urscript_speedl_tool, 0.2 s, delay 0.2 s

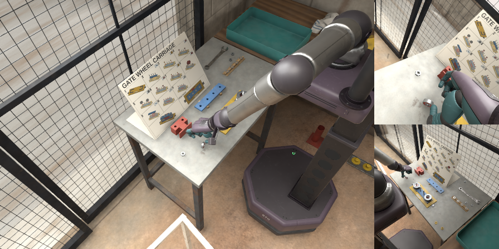R -2 1041 667, 0 100 0, -91 0 42, 28, tips 16 17 107, 16 77 107, 7 43 74, -10 40 66, -21 39 60. Base. Camera 1883, -5 81 59, 100 6 0

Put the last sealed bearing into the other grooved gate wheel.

speedl(in_tool([0.000, 0.006, 0.033, 0.01, 0.00, -0.04]), a=5)
rq_move(179)
set_thumb([0.000, 0.000, 0.000])
set_index([0.000, 0.000, 0.000])
set_middle([0.000, 0.000, 0.000])
set_ring([0.000, 0.000, 0.000])
set_little([0.000, 0.000, 0.000])
set_base([0.000, 0.000, 0.00])
